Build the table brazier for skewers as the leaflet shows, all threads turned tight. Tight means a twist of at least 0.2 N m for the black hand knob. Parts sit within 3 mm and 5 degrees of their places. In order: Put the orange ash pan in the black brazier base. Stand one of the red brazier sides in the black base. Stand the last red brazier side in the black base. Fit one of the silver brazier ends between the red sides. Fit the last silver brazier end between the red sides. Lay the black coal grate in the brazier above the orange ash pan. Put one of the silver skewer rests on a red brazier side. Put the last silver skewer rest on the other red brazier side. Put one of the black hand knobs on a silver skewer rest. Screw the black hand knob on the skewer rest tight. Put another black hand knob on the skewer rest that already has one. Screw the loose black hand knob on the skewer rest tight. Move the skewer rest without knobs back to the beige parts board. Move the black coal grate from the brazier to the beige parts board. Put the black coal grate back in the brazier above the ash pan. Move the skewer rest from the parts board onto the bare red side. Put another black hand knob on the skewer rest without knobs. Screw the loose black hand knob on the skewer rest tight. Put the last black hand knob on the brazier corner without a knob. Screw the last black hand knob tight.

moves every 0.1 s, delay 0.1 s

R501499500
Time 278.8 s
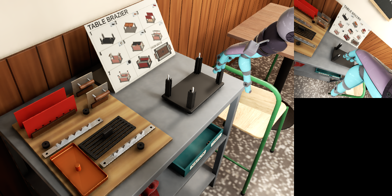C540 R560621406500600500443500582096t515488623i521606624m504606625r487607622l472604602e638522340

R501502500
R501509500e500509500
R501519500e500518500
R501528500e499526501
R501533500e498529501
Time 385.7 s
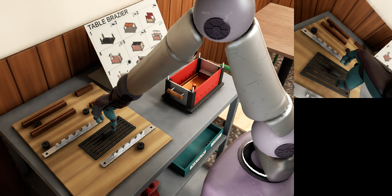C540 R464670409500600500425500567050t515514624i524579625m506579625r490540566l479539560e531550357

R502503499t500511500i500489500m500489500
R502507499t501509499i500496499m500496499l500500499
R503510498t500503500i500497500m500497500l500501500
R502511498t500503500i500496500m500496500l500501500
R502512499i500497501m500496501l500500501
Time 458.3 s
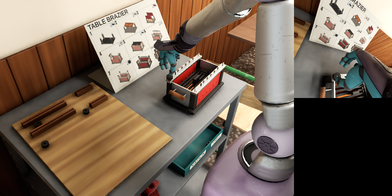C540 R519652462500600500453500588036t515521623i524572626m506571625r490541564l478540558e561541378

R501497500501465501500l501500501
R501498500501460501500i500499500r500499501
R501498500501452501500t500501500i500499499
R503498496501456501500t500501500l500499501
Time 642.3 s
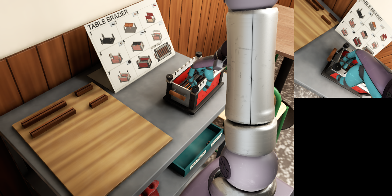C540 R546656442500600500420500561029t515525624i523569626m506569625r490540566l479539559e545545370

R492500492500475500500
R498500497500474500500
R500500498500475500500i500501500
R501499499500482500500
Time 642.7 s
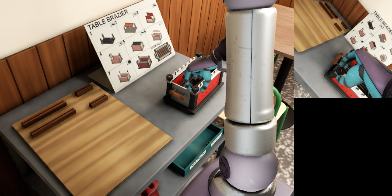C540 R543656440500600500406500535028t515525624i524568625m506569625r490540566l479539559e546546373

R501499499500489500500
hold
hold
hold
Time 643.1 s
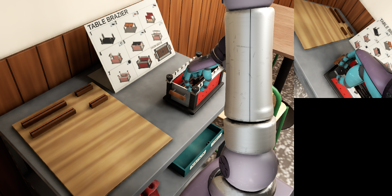C540 R543656440500600500404500526029t515525624i524569625m506569625r490540566l479539559e546547375

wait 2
R500500499t500504500i500495500m500495500
R499500499500501501500
Rt500504500i500494500m500495500
Rt500501500i500494500m500495500
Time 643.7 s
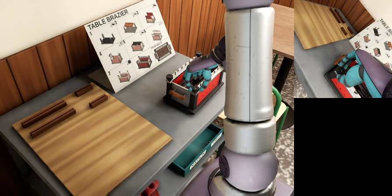C540 R543656440500600500404500527022t515528624i524564626m506564625r490540566l479539559e546547375

Rt500499500i500494500m501500500
R500500499500501500500t500501500i500498500m500499500
Rt501514496i499494497m500494497r500500499l500500499e496501500
R501500499500502500500t503527491i498489496m499488495r500500497l500500497
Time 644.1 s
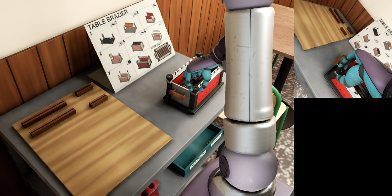C540 R543656440500600500404500527021t515527625i524561626m506563626r490540566l479539559e546547375

R501500499500507500500i498489496l501500497
R500499499500514500500i498488496m499488495r500500497
R500499499500519500500r500500497l501501498
R500499499500523500500l501501498
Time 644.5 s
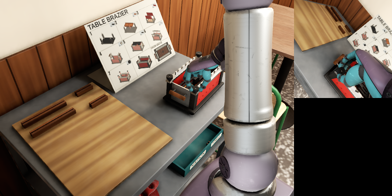C540 R543656440500600500406500535017t514529624i524560625m505562625r490540562l479539556e545547374

R500499500500524500500t504526491m500488495r500500497l500500498
R500499500500524500500t505529489i497487495m500486494r500500497l500500498
R500499500500524500500t506532486i497485494m500484493l500500498
R500499500500524500500t507534485i497484493m500484492r500501498l500501498
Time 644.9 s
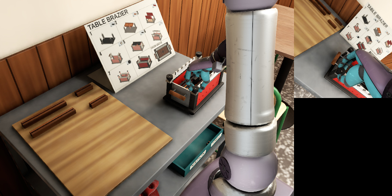C540 R543656440499600500420500559017t513530624i524560625m506562625r490540559l479540553e544544368

R500499500500524500500
R500499500500524500500m499483492l500501499
R500499500500523500500i496485494r499501499l500501499
R500499500500522500500
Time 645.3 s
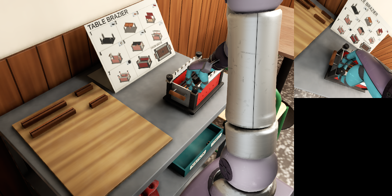C540 R543656440499600499437500577016t512530624i525559625m506563625r490541557l478541552e544542363

R500499500500517500500t510534485r499501499l500501499
hold
hold
Rt511534485r500502499
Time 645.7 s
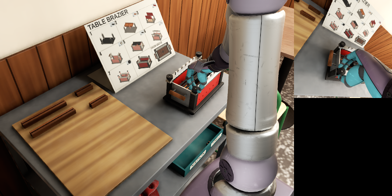C540 R543656440499600499448500585016t511530624i524559625m505563625r490542556l478542551e544541360

hold
hold
hold
Rt512534485
hold
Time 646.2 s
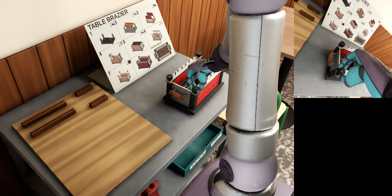C540 R543656440499600499449500586016t512530624i524559625m505563625r490543556l478542551e544541360

hold
R501499501500505500500
R501499501500509500500
R501499501500512500500
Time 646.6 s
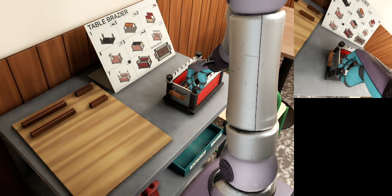C540 R543656440499600499450500587016t513530624i524560625m505562625r490543556l478542551e544541359

R501499501501513500500
R501499501501511500500
hold
Rt512535484
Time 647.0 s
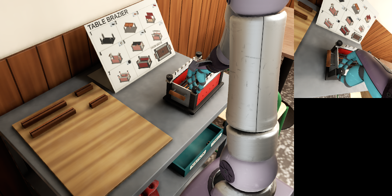C540 R543656440499600500460500592016t513529624i524560625m505562625r490543556l478542551e544541358

hold
R500499501500501500500
hold
hold
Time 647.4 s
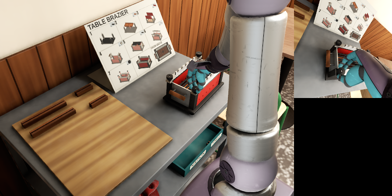C540 R543656440499600500462500592016t514529624i524560625m505562625r490543556l478542551e544541357

hold
R502499501t504533485
Rt496527488i497484493m500481491
Rt491513494i498486494m500485493
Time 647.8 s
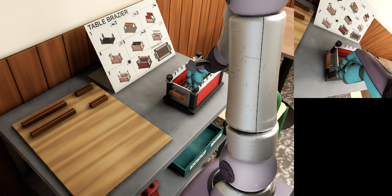C540 R542656441499600500462500592000t528551617i523555624m505558624r490543556l478542551e543541358

R504499496
Rt492513494i498486495m499485493
Rt492514493i497486495
R504499496t494513494
R504497496t493504498i497492496m501492495r500499502l500499501
R504493496t491485505i499504499m501504499r500499504l501498505
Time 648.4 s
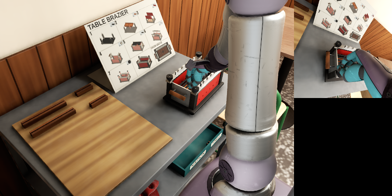C540 R542656441499600500462499592000t529551618i524556625m505557625r490543556l478542551e543541357

R504487496t490472507i501513501m501513501r500498508l501498506
R503483497500497499500t490472507i501513501m500513501r500499505
R503487498500479499500t488471505i500510501m500511501
R500492500500458500500t492488501m500504500r500500502l500500502
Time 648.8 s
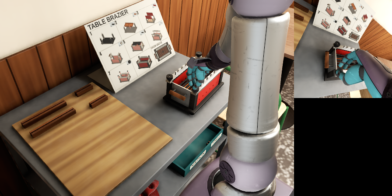C540 R543653440499600500461499592027t520527624i525568626m506570626r490541563l479540557e544540354

R501497500500440500500t496498500i499502500
R502498500500435500500m500499500r500500502l500500502e501516550
R505499497500449500500r500500502
R507499495
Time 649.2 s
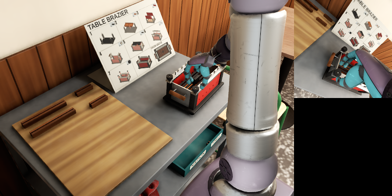C540 R543651441500600500417500556035t515522625i523571626m506571625r490541565l478540559e545543367

R507499494t500501500r500499501l501499501
hold
hold
hold
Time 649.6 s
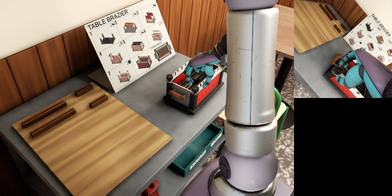C540 R544651440500600500408500540033t515523624i523571626m506571625r490540566l479539560e545544369

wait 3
R497504501500499500500
R495508501
R495513501
R497515500
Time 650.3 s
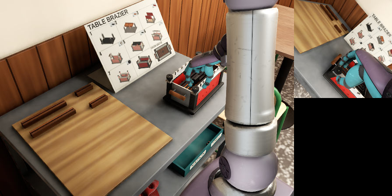C540 R544652440500600500408500540033t515523624i523571626m506571625r490540566l479539560e545545370

R499512500
hold
hold
hold
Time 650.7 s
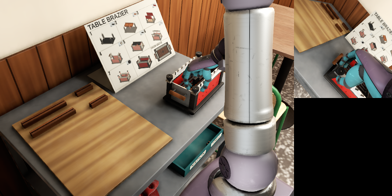C540 R543656440500600500408500539033t515523624i523571626m506571625r490540566l479539560e545546372

hold
R500500498500500501500t500505500i500494500m500495500
hold
Rt500505500i500494500m500495500
Rt500505500i500494500m500495500
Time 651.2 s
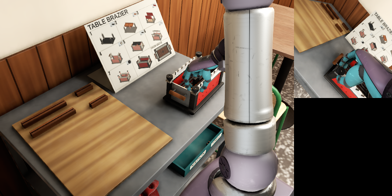C540 R543656440500600500408500539025t515527625i523566626m506567625r490540566l479539560e545546373

Rt500505500i500494500m500495500
R500499499500501500500t500500499i500494500m500494500
Rt501507498i500496498m500496498
Rt502521493i498491496m500491495r500500498l500501498
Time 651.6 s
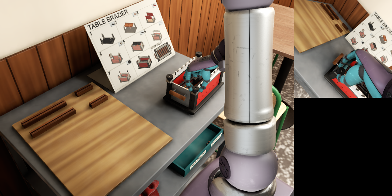C540 R543656440499600500408500540020t515528625i524562626m506564626r490540566l479539560e545546373

R501500499500501500500t504533487i497486494m500486493r500500497l501500497
R501499499500502500500t504535485i497484494m499484493
R500499499500507500500i498483493r500500497l501500497
R500499499500512500500m499484492r500500497
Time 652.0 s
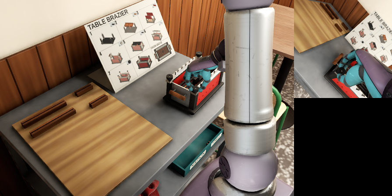C540 R543656440500600500409500541017t515530624i523561625m506563625r490540563l479539557e545546372

R500499500501517500500l500500498
R500499500501519500500i496485494r500500497l500500498
R500499500500521500500
R500499500500521500500t507534485r500501497l500501498
